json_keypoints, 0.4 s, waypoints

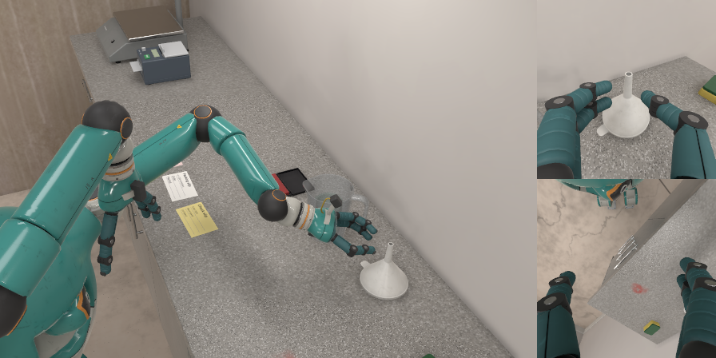R 299 56 1236, 0 0 -100, 0 100 0, 126, tips 0 -75 146, 12 74 147, -12 74 147. L 668 418 1037, 90 25 -36, 26 -97 -1, 36, tips 0 27 146, 12 -26 147, -12 -26 146. Camera 779 -524 1914, -28 74 -61, 93 36 1
{"right": {"points": [298.9, 55.9, 1356.0, 299.0, -17.1, 1236.0, 299.0, 129.0, 1236.1], "thumb": [0.0, -74.9, 145.6], "index": [11.5, 73.6, 146.7], "middle": [-11.5, 73.6, 146.7]}, "left": {"points": [560.0, 388.8, 1080.5, 675.1, 391.4, 1036.7, 660.6, 445.3, 1037.4], "thumb": [0.0, 26.9, 145.5], "index": [11.5, -25.8, 146.7], "middle": [-11.5, -26.2, 146.3]}}

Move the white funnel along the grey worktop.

{"right": {"points": [298.9, 56.0, 1355.6, 298.9, -17.0, 1235.6, 299.0, 129.1, 1235.6]}, "left": {"points": [568.2, 389.4, 1075.3, 682.9, 394.0, 1031.8, 669.4, 444.1, 1032.5], "thumb": [0.0, 23.9, 145.5], "index": [11.5, -22.8, 146.7], "middle": [-11.5, -23.2, 146.3]}}
